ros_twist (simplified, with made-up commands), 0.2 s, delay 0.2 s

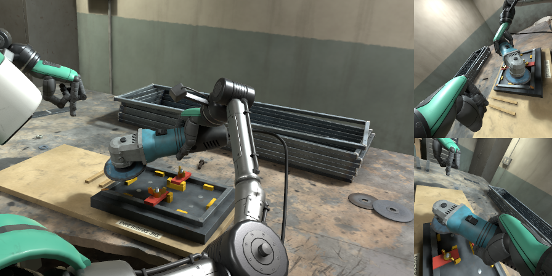R 649 9 155, -10 26 -96, 56 81 16, 26, tips 22 28 122, 18 76 124, 4 62 123, -12 64 120, -28 70 109. L 560 278 205, 19 -14 -97, -79 56 -24, 0, tips 21 -44 80, 18 -45 124, 6 -44 74, -10 -40 66, -23 -38 60. Base. Camera 6 -509 500, 77 53 -35, 59 -80 7

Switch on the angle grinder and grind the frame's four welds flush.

right_twist: {linear: {x: -0.014, y: 0.061, z: -0.050}, angular: {x: 0.00, y: 0.11, z: -0.08}}
right_gripper: {position: 0.011}
right_thumb: {thumb_x: 0.000, thumb_y: 0.000, thumb_z: 0.000}
right_index: {index_x: 0.000, index_y: 0.000, index_z: 0.000}
right_middle: {middle_x: 0.000, middle_y: 0.000, middle_z: 0.000}
right_ring: {ring_x: 0.000, ring_y: 0.000, ring_z: 0.000}
right_little: {little_x: 0.003, little_y: 0.005, little_z: 0.000}
left_twist: {linear: {x: 0.000, y: 0.000, z: 0.000}, angular: {x: 0.00, y: 0.00, z: 0.00}}
left_gripper: {position: 0.000}
left_thumb: {thumb_x: 0.000, thumb_y: 0.000, thumb_z: 0.000}
left_index: {index_x: 0.000, index_y: 0.000, index_z: 0.000}
left_middle: {middle_x: 0.000, middle_y: 0.000, middle_z: 0.000}
left_ring: {ring_x: 0.000, ring_y: 0.000, ring_z: 0.000}
left_little: {little_x: 0.000, little_y: 0.000, little_z: 0.000}
cmd_vel: {linear: {x: 0.000, y: 0.000}, angular: {z: 0.00}}
